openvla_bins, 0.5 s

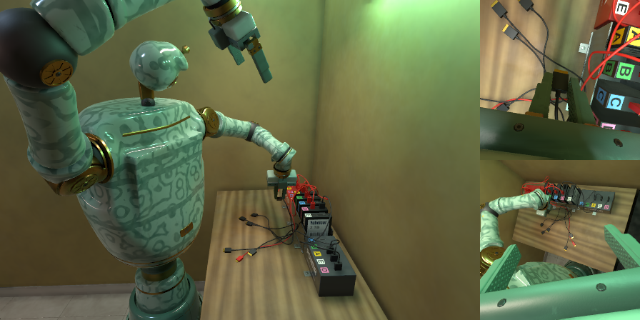R 26 -206 593, 41 56 72, 47 55 -69, 110. L 164 147 1111, 2 80 60, 100 -1 -1, 21. Base. Camera 700, -2 -94 -34

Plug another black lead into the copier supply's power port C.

128 128 128 128 128 128 255 135 128 117 118 195 155 0 128 128 128
